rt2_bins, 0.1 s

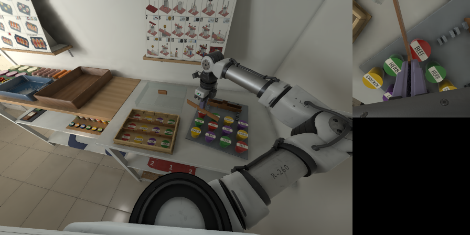R 700 -104 113, 0 -1 -100, 76 -65 1, 3. Base. Camera 248 5 533, 65 4 -76, 6 -100 0

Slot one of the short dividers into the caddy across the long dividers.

0 123 147 128 128 128 115 255 128 128 128
